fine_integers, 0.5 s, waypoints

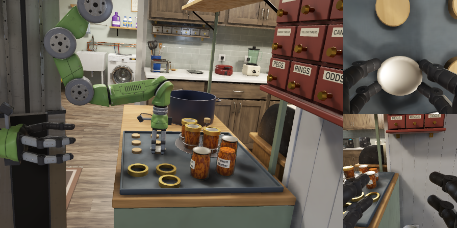R 443 34 230, 32 95 0, 95 -32 0, 81, tips 18 -49 147, 18 48 146, -18 48 146, -18 -49 147. L 153 469 28, 0 0 -100, -84 54 0, 50, tips 18 33 146, 18 -33 146, -18 -34 147, -18 34 146. Base. Camera 1091 -131 485, -79 55 -27, 56 83 7
44320,3395,22975,-14429,-10409,-14434,8092,1826,-4864,14656,1842,4828,14641,-1842,4833,14624,-1842,-4867,14668,15333,46893,2823,-15138,27525,-41,4981,1828,3264,14633,1842,-3317,14624,-1842,-3391,14661,-1842,3358,14625,0,0,0

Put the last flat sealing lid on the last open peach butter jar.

44317,3388,22977,-14429,-10400,-14430,8115,1826,-4897,14661,1842,4857,14640,-1842,4803,14603,-1842,-4821,14670,15388,46934,4349,-15138,27526,-42,3483,1822,2951,14581,1842,-2995,14569,-1842,-3033,14596,-1842,3001,14563,8,-18,1
